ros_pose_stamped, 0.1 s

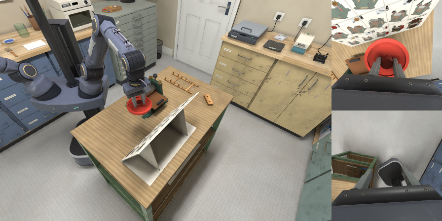R 503 -185 230, -1 0 -100, -45 -89 0, 79. L 418 499 232, -1 0 -100, 43 -90 -1, 31. Base. Camera 964 551 777, -67 9 -74, 10 99 4
right_pose: {position: {x: 0.5029, y: -0.1852, z: 0.2300}, orientation: {x: 0.972, y: -0.233, z: -0.003, w: 0.001}}
right_gripper: {position: 0.0794}
left_pose: {position: {x: 0.4180, y: 0.4987, z: 0.2319}, orientation: {x: -0.975, y: -0.220, z: 0.004, w: 0.003}}
left_gripper: {position: 0.0310}
base: {forward: 0.0000, left: 0.0000, turn_left: 0.000}

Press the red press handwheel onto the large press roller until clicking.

right_pose: {position: {x: 0.5016, y: -0.1850, z: 0.2308}, orientation: {x: 0.972, y: -0.233, z: -0.002, w: 0.001}}
left_pose: {position: {x: 0.4167, y: 0.4989, z: 0.2329}, orientation: {x: -0.975, y: -0.221, z: 0.003, w: 0.002}}
left_gripper: {position: 0.0145}
base: {forward: 0.0247, left: -0.0242, turn_left: -0.001}
